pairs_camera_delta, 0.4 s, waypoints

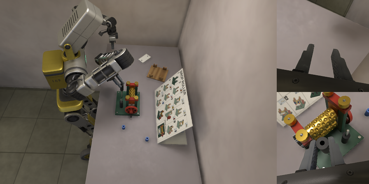R -115 -52 1267, 57 73 38, -50 68 -54, 22. L -205 -368 1517, -6 59 80, -15 -80 58, 36. Base. Camera 1166, 6 -59 -80

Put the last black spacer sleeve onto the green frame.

R: position x=-2 y=+21 z=+28 grip=-22 | L: position x=+0 y=+0 z=+0 rotation rx=-0.1 ry=+0.1 rz=+0.0 | base forward=+0 left=+0 turn_left=+0.0
